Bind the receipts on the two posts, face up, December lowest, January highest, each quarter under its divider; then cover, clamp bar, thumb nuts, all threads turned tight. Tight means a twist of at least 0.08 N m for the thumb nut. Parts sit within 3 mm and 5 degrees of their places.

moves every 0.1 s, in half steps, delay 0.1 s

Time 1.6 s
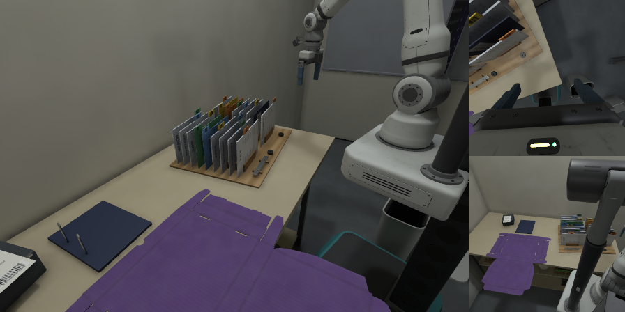C530 R584569524500600499574500567110e625459459

hold
R500494500
R500482500e500482500
R500464500e500464500
R500450500e501454498
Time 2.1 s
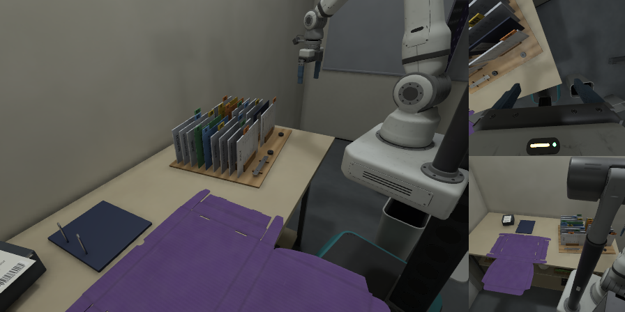C530 R584567524500600499574500567110e625457459

R500446500e503454497
R500450500e501454498
R500454500e500454500
R501458498e500456500
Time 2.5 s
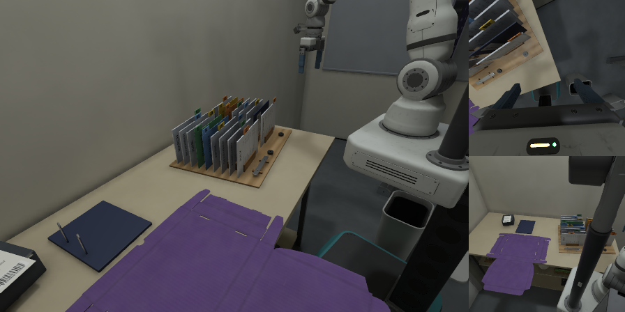C530 R584556524500600499574500567110e625448458

R501464498e497458503
R500480500e498468506
hold
hold
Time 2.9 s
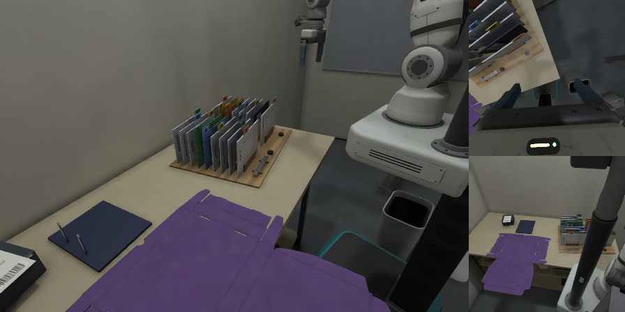C530 R584550524500600499574500567110e625439459

hold
hold
hold
R500498500 B501500506
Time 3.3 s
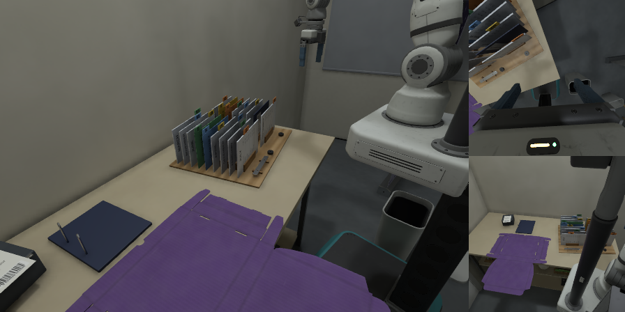C530 R584550524500600499574500567110e625439459

B503500521
B506500542
R498500499 B508501563
B510501579
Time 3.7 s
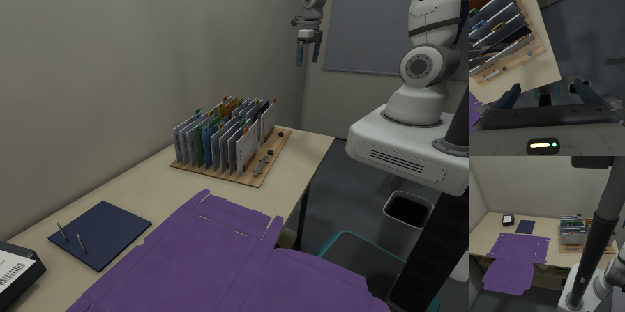C530 R579550522500600499571500570110e623439459

R498500499 B510502588
R498500499 B511503589
B509504582
R498500499 B507505564
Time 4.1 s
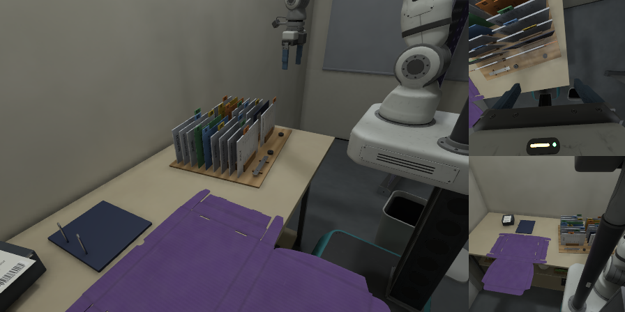C530 R560550511501600499558500581110e615439457

B504506541
R504498501
hold
R503500503
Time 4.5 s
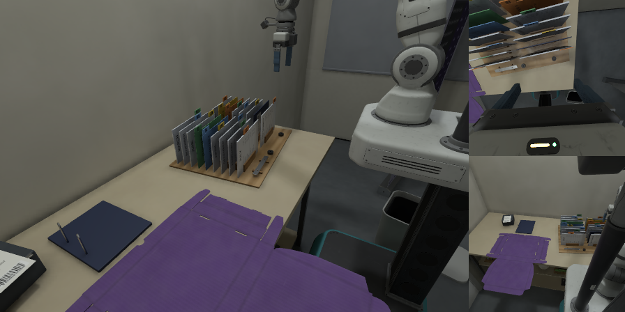C530 R551550506501600500551500586110e610439455

hold
hold
hold
hold
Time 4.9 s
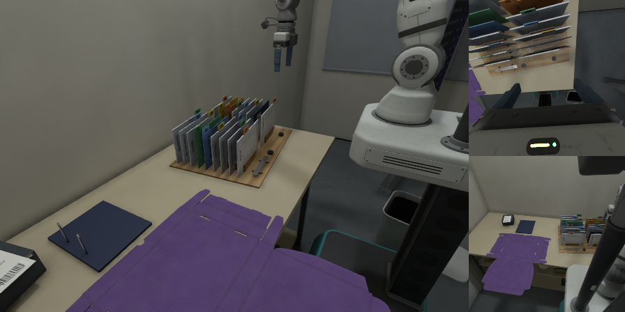C530 R552550506501600499551500586110e610439455

hold
hold
hold
R494478495500488503460 B500500500
R486460488498478506460
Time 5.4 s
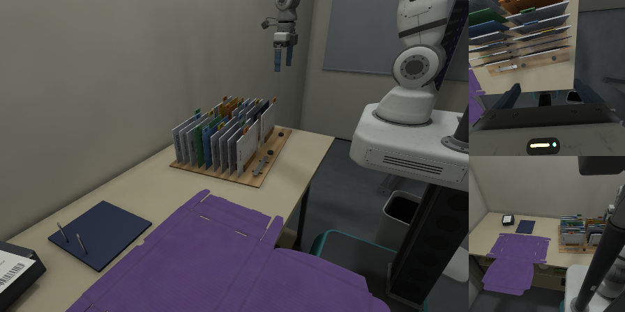C530 R552550505501600499551500586110e610439455

R473474479496468510460
R463508473496464510460
R455530469496462510460
R454532465496462510460
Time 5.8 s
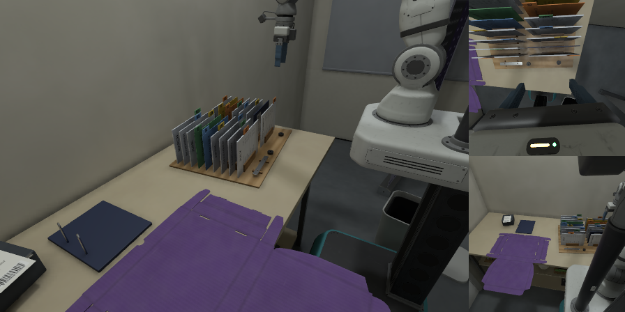C530 R547546502495600497532504595087e611439453

R456530465498462511460
R458532466497462513460
R458532466497462513460
R458532466496462510466
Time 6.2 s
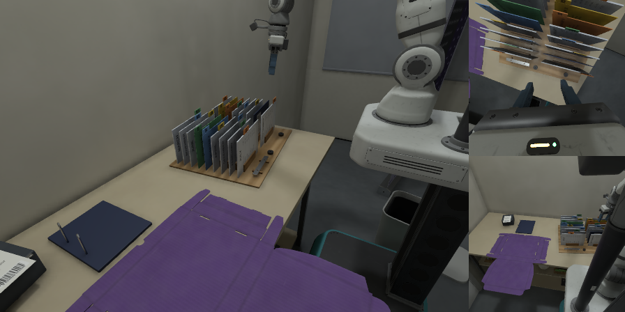C530 R538553494489599493505508600051e606440455

R458530466496462510500
R457530468495462512500
R458530469497462513500
R461532466498462511500
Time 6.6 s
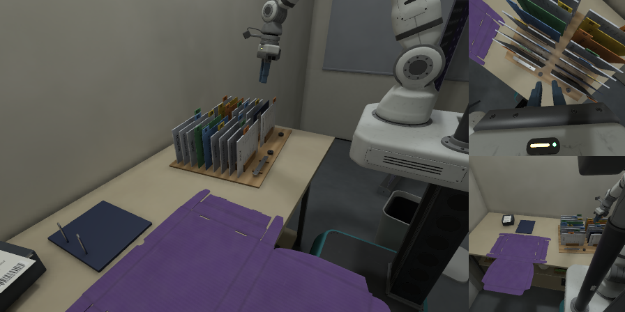C530 R529560487484598486477510597017e599443457

R459530465498462511500
R458530466495462512500
R459530467495462512500
R461530466496462510500
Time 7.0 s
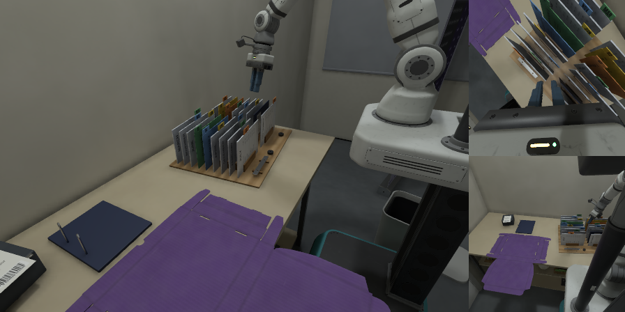C530 R521566480481596479450509586017e592447459

R461530466498462511500
R461530466497462513500
R461530466495462512500
R461530466496462510500
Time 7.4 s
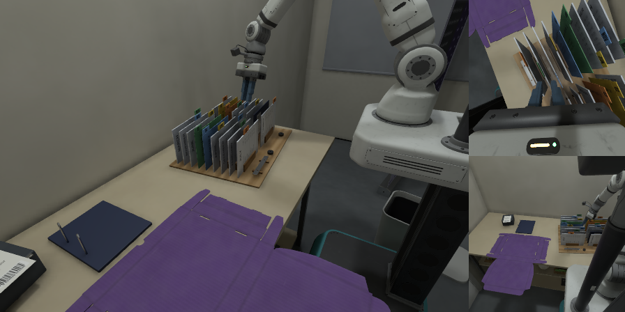C530 R513573473481594471428507569017e583452460

R461530469498464511500
R467530471496468510500
R477530480498476509500
R485530487498482506500
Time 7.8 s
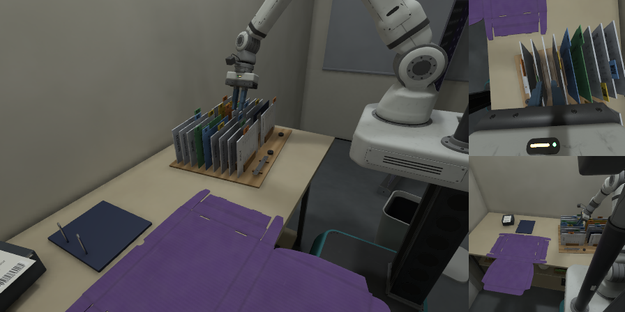C530 R505579466482592464412502548017e575458461

R492522493499490504500
R497512497
hold
R501500498500500500500
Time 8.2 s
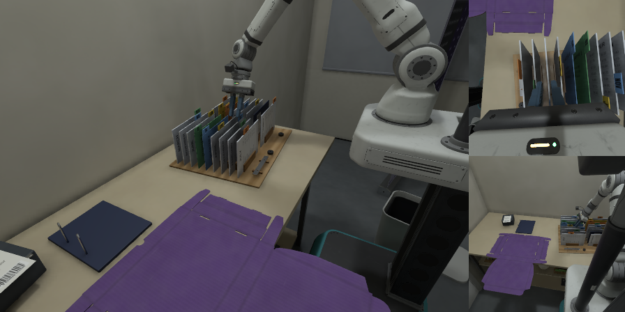C530 R503584465483591461409500541017e571462462

hold
hold
R500524500
R499550502
R497570500
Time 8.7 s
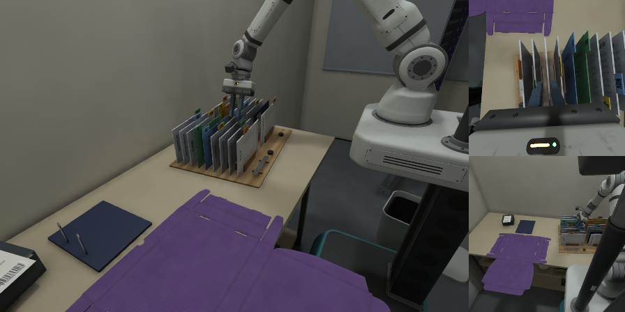C530 R503585465483591461409500541017e570463462

R497568500
R500558500
R500542500
R502522501
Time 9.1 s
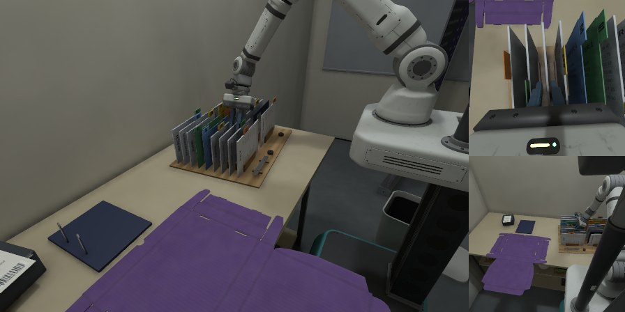C530 R502599464483591461409500540017e563471465

R500508500
hold
R500498500500500500483
hold
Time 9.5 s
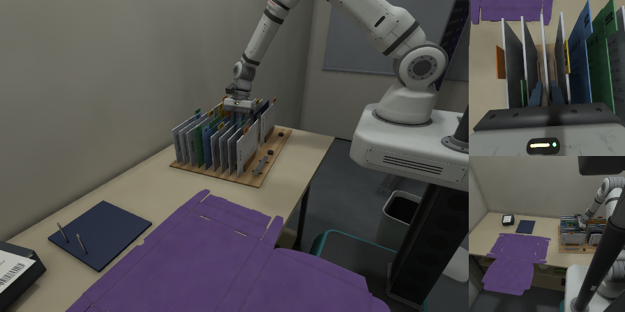C530 R502602465483591461409500541017e562473466

hold
hold
hold
hold
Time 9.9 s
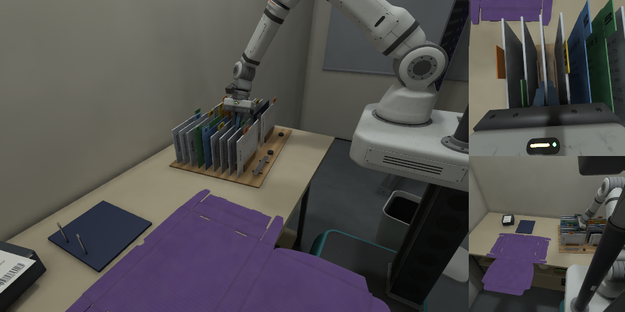C530 R502602465483591461409500541004e562473466

R501494498
R501468498
R500436497
R494408492498502499500
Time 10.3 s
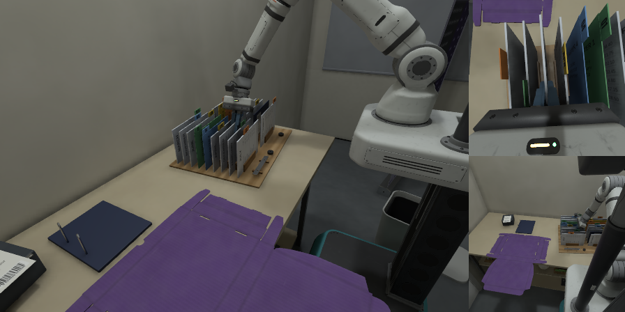C530 R502598465483591461409500541003e563471465

R485398481497506495500
R465410459494512489500
R446434437492518485500
R431456424489524482500
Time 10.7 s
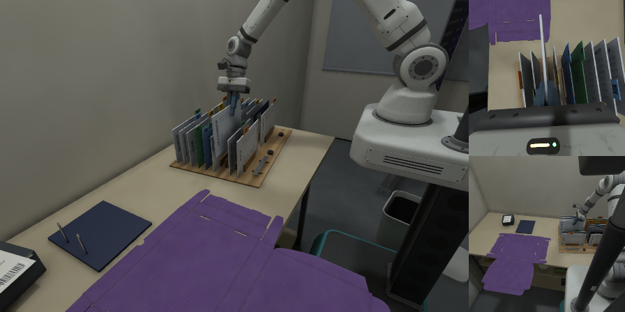C530 R497579459485590460411506546003e570462460

R426468417487528481500
R423474415485528481500
R425476413482530481500
R423478415482530481500
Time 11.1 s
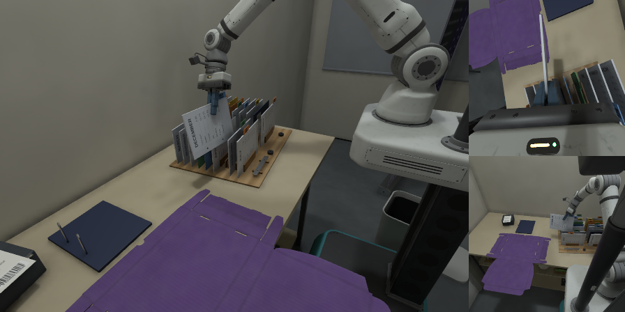C530 R482573441490589455424522561003e564466452

R426478417480530483500
R428480419478530483500
R429482420478530483500
R429484423478530486500
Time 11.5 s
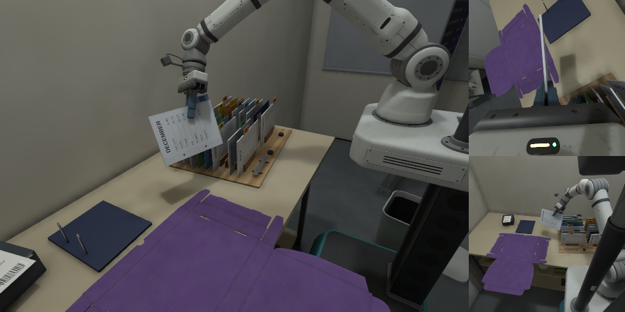C530 R467569424491583445443541571003e555474446

R431484424476532487500
R435486428475532489500
R436488431475530489500
R436490434475530492500
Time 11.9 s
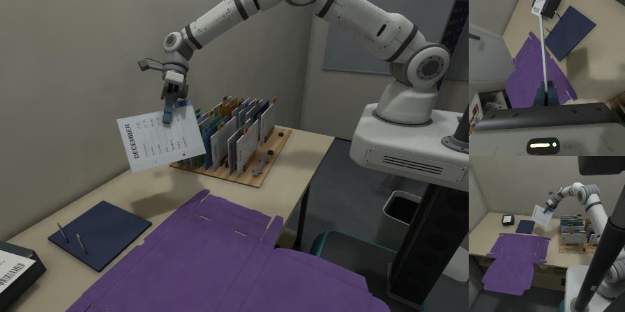C530 R453566408486575435464557574003e548484441

R436492434474532493500
R438492438474532493500
R441494440473530495500
R441496443473532498500
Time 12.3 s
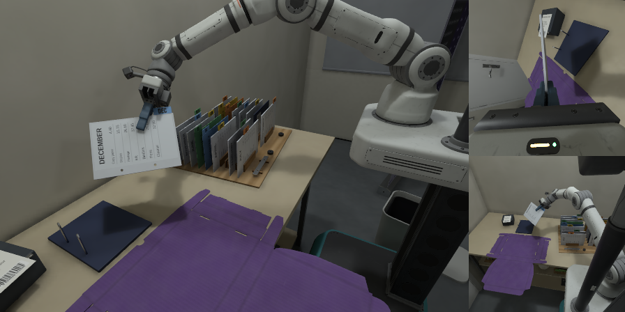C530 R440564394475564427484571568003e543494436

R442498447473532498500
R444500449474532499500
R446506453473532500500
R452520458473530503500
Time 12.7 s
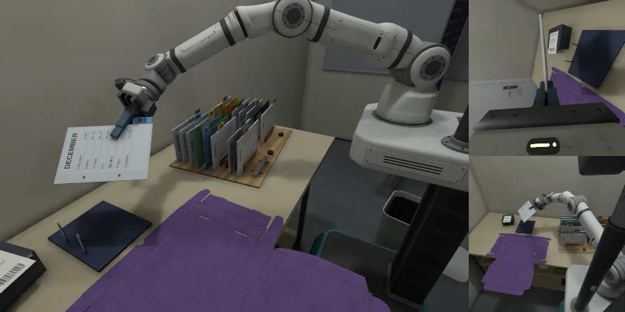C530 R429564383460551424499583556003e540501432

R458536466472530505500
R464554474472532505500
R470570479473532506500
R476586487475532507500
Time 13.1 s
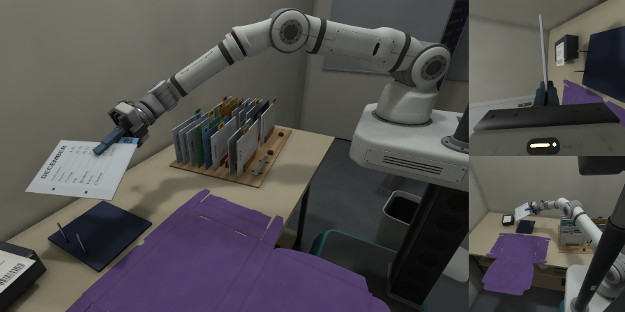C530 R420573375443535426508593537003e538510427

R480600493477532509500
R484604500478530507500
R490600502481526507500
R496580505486520507500
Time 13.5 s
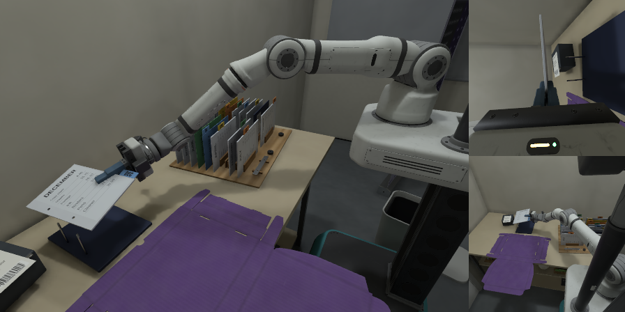C530 R417592373427519435509598519003e536525422

R498558506492514506500
R500532506496508505500
R500516503497504503500
R500504500499502502500
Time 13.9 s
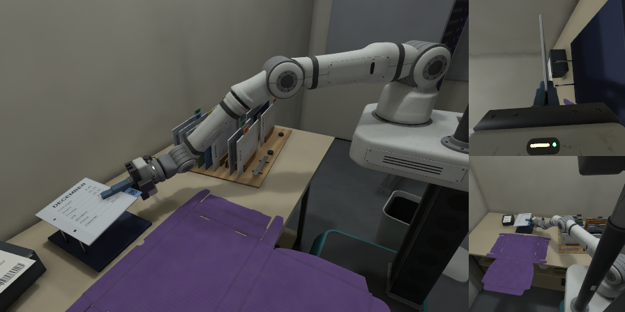C530 R416603374421513440507599513003e535537420

hold
R502500501
hold
hold
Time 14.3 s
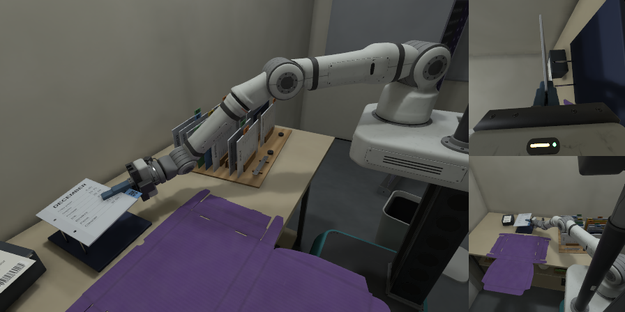C530 R416603374421513441507599512003e535538420

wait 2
R492506509500502500500
R487512518
R488512516499502502500
R494504510
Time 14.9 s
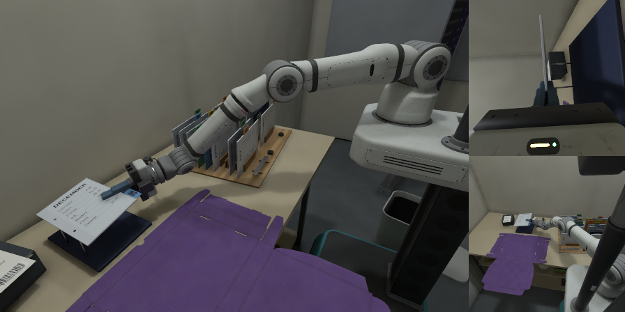C530 R415605375420513441507599513003e536541420

hold
hold
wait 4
R500500500
R500504500500500500500
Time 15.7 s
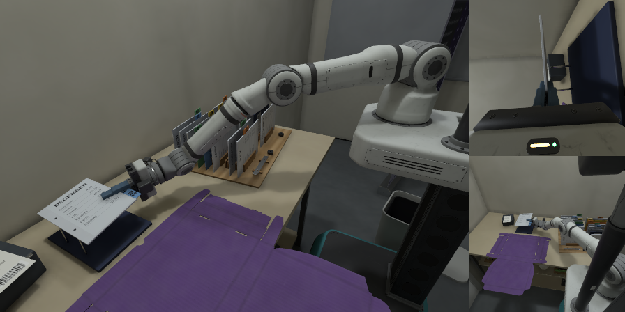C530 R414605377420512442506599512003e536543421

R501508498
R501508498
R501508498
R500510500
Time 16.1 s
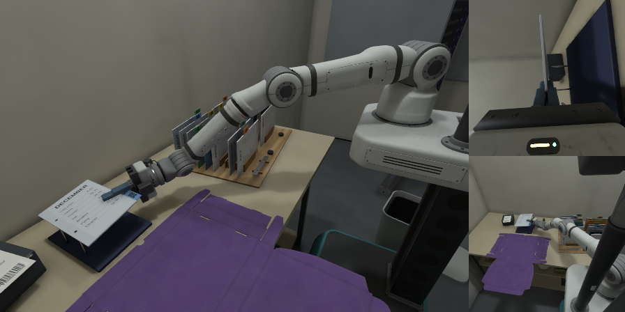C530 R414607376420512442507599512003e536545421

R500512500
R500512500
R500508500
R500504500
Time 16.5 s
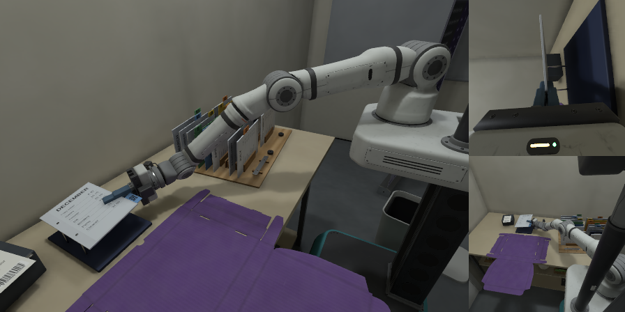C530 R414609376420512442507599512003e536548421

hold
hold
hold
R500516500504500498500
R500532500505500497500
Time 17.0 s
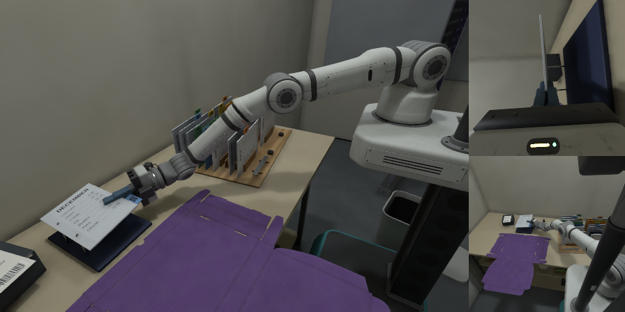C530 R414610376420512442507599512003e536549421

R501540498505500497500
R501534498505500497500
R500528500504500498500
R500524500504500498514
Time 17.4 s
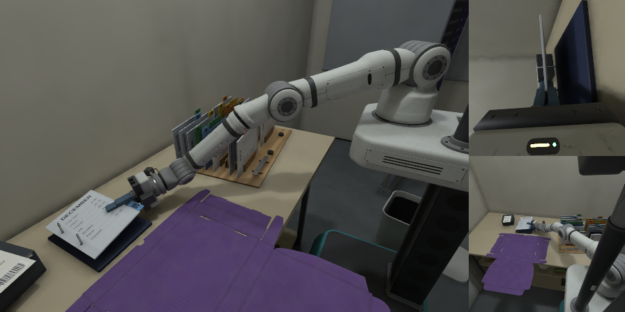C530 R414617376420517442509598516003e537555421

R500516500
hold
hold
hold
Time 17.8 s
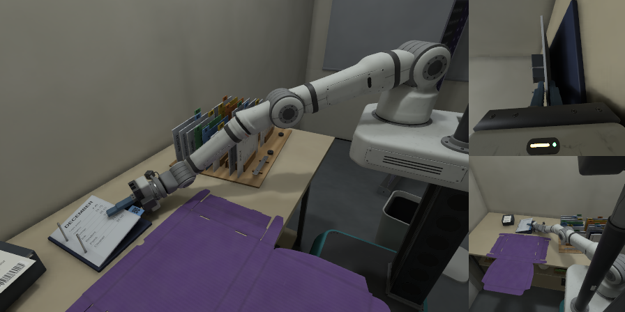C530 R414621376420519442510598518015e539560421

hold
R504498501
R525500508
R551500518
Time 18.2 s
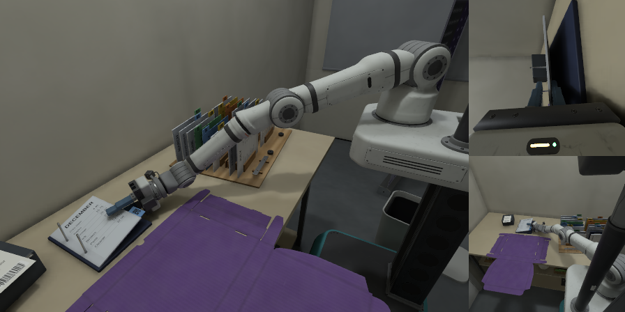C530 R414621376420519442510598518017e538559421

R574498527
R593498533
R586496530
R562494520
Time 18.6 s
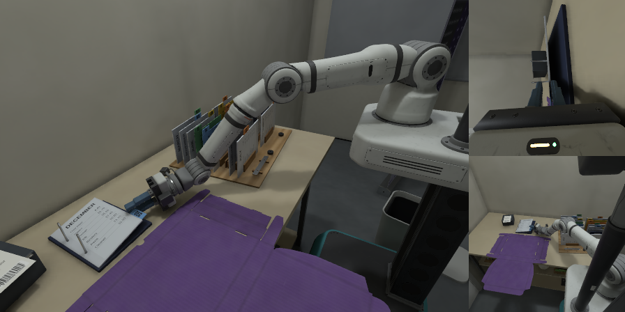C530 R428620381420518443510598518017e535539422

R533476508507494501500
R514448502514486505500
R504420498520478507500
R505408497526474507500
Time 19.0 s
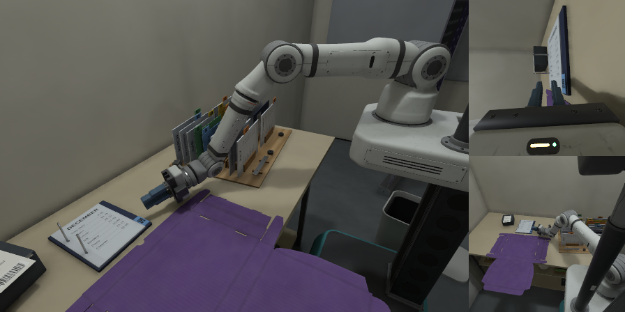C530 R437615384422520440507597523017e535526425

R505402497527472508500
R506402500529472509500
R508412518529474509500
R514424539529474509500
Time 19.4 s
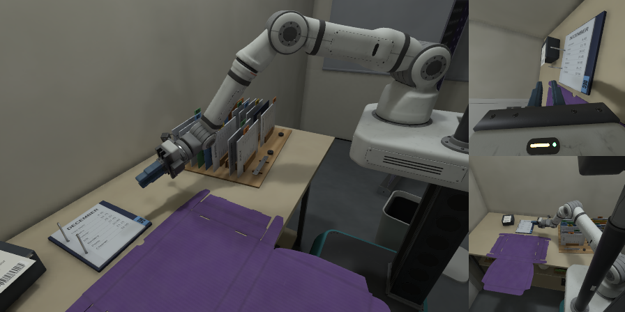C530 R438596384433528431495591541017e538509428

R521442561527472508500
R524456579527472508500
R526468589529472509500
R527472590529472509500
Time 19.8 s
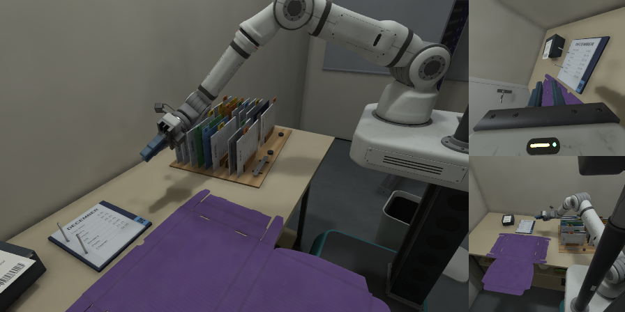C530 R441583395444538426480580556017e542496437

R529478589527474508500
R527482587527474508500
R526486586529472509500
R524488585529472509500
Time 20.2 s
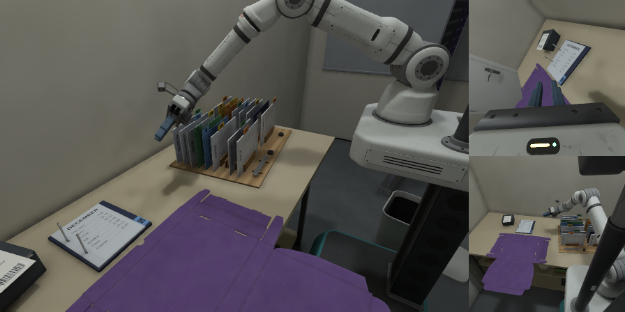C530 R447578414456549425463566566017e545491447

R526492583529474507500
R524496585529474507500
R524498585529472509500
R524500585529472509500
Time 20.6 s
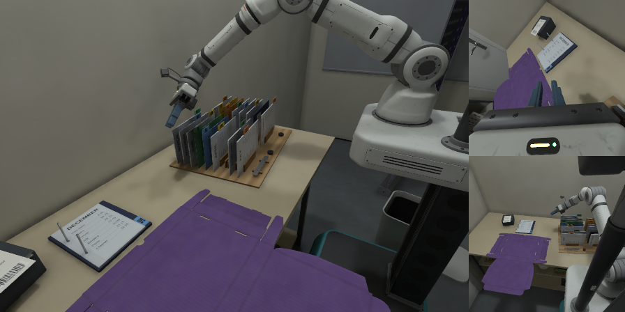C530 R452576431466562429446549569017e548489455

R524500585529474509500
R524502582527474508500
R524506582529474509500
R523508583529474509500
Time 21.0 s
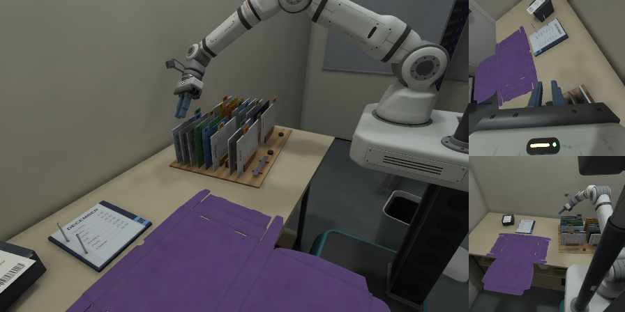C530 R457576449475573437430531564017e550489461

R523508583529474509500
R523510586527474508500
R523512583527474508500
R521514579527474508500
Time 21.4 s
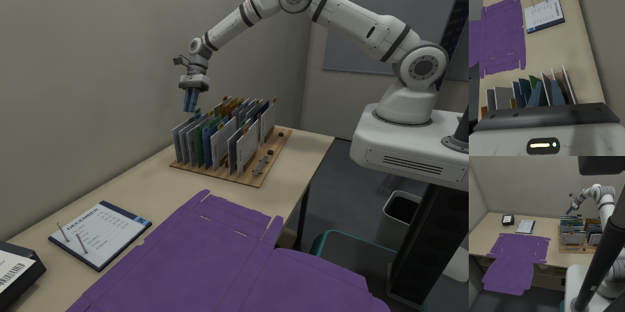C530 R461578467480583448417514554017e551489467

R517520563523478507500
R512528545517484504500
R506526524511492502500
hold
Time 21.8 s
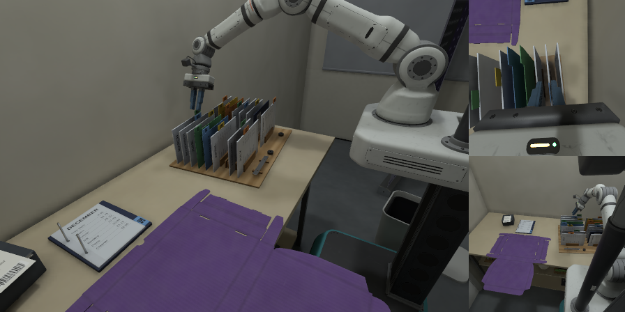C530 R465582480483590459409502542017e552490471

hold
hold
R500504500
R499526502
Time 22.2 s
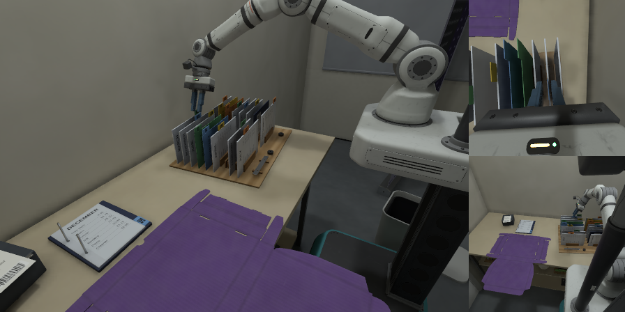C530 R465584481483591461409500541017e552491471

R499548502
R499566502
R500568500
R500558500
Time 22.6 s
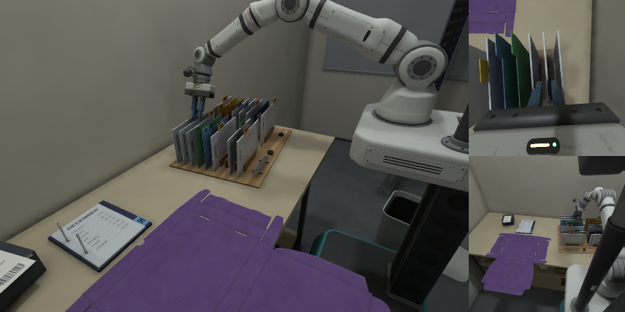C530 R464592482483591461409501541017e550496471

R500542500502498501500
R500522500
hold
hold
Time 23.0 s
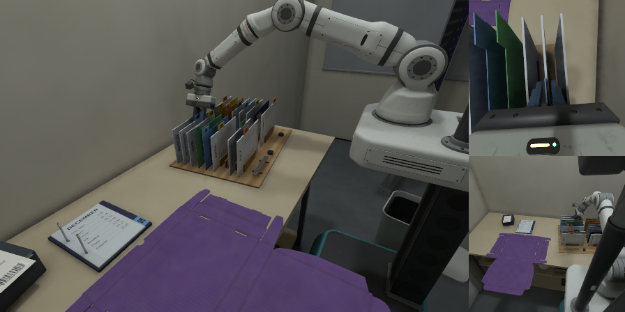C530 R464602482483591461408500540017e548501472

R500500500500500500483
hold
hold
hold
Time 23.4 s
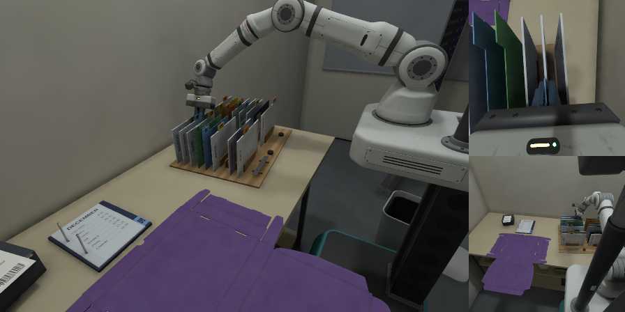C530 R464602482483591461408500540004e548501472

R501494498
R501468498
R501436498
R503408500
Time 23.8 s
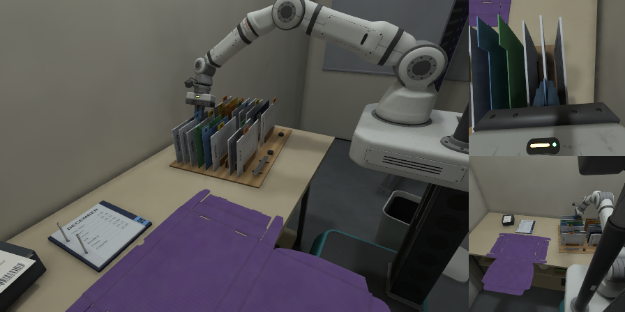C530 R464598481483591461408500540003e548500472

R503394500
R500386500
R500386497498502499500
R496390486498504496500
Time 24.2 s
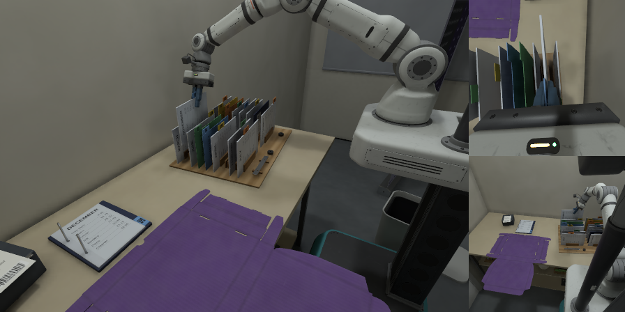C530 R464576481483591462408500540003e553489470

R490396472495510493500
R478418449492518488500
R471446430489524482500
R464470416486528480500
